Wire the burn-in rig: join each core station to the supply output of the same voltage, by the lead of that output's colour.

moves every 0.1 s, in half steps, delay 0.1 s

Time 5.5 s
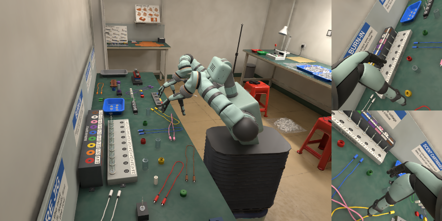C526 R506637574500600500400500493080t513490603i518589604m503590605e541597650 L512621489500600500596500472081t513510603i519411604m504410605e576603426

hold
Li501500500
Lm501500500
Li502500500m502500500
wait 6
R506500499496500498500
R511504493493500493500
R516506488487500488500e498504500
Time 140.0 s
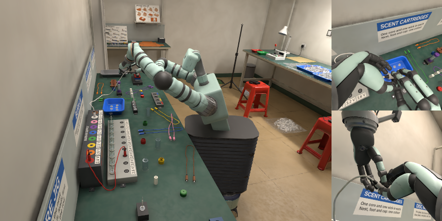C526 R442607596411538477456416532006t513530604i520548605m505549605e496612673 L440606592518572566591462516026t513480604i520442605m505441605e499590512

Lt500496500i500505500m500505500
Lt500497500i500505500m500505500
Lt500497500i500505500m500505500
Lt500497500i500505500m500505500
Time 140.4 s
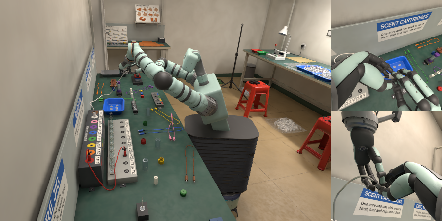C526 R442607596411538477456416532006t513530604i520548605m505549605e496612673 L440606592518572566591462516015t513476604i520448605m505448605e499590512

Lt500497500i500505500m500505500
Lt500496500i500506500m500505500
Lt499496500i500501500m500505500
Lt499496500m500503500
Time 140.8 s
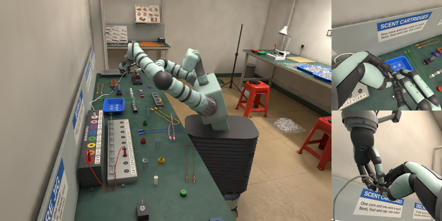C526 R442606596411538477456416532006t513530604i520548605m505549605e496612673 L440606592518572566591462516008t513472605i521451606m505453606e499590512

Lt500497499i499505499m500502499
Lt501493498i499508498m500503498
Lt501493497m500504497
Lt501492497
Rt501514495i498492497 Lt501493498
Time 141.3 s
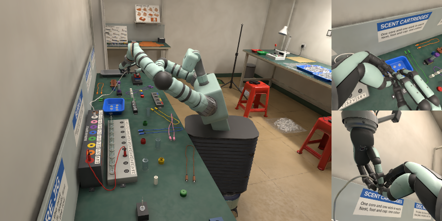C526 R442606596411538477456416532006t513530604i520548605m505548605e496612673 L440606592518572566591462516006t513471604i521453606m506453605e499590512

hold
hold
Rt501510497i499494498m500494498
Rt500504499i500498499m500498499
